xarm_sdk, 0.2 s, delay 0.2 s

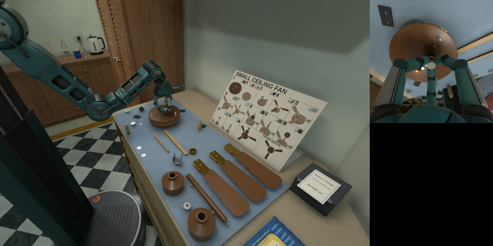R 479 236 92, 0 0 -100, -52 -86 0, 12, tips 0 -14 151, 12 7 150, -13 8 150. Base. Camera 536 -562 566, 4 81 -58, 100 -7 -2
arm.set_servo_cartesian([478.8, 235.5, 91.7, -180.0, 0.2, -31.1])
arm.set_gripper_position(71)
arm.move_thumb(0.0, -14.2, 150.7)
arm.move_index(12.1, 7.0, 150.4)
arm.move_middle(-13.1, 7.6, 150.4)
base.move(0.0, 0.0, 0.0)

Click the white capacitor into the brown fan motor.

arm.set_servo_cartesian([478.9, 235.6, 93.1, -180.0, 0.2, -31.1])
arm.set_gripper_position(120)
arm.move_thumb(0.0, -18.4, 151.2)
arm.move_index(16.3, 9.3, 150.3)
arm.move_middle(-17.4, 9.9, 150.3)
